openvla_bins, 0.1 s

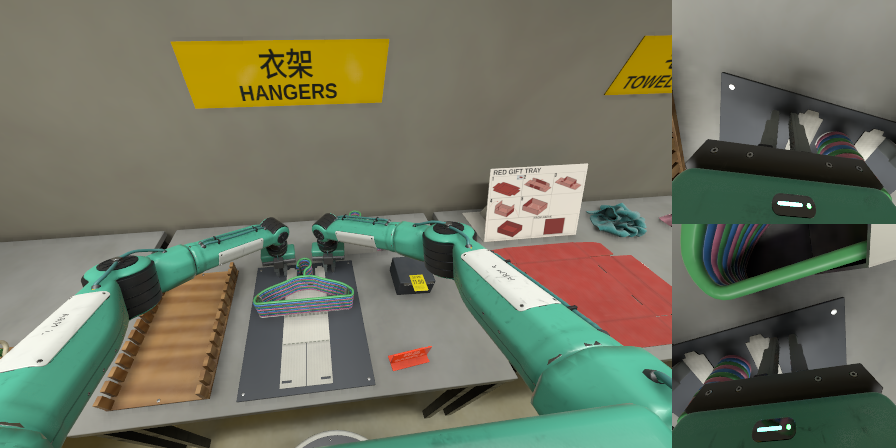R -24 165 900, 3 74 67, 100 -3 -1, 15. L -200 177 886, -4 74 67, 98 -11 17, 16. Base. Camera 744, 0 -73 -68

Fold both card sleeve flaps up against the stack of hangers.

128 127 127 128 128 128 39 128 128 128 128 128 128 38 128 128 128
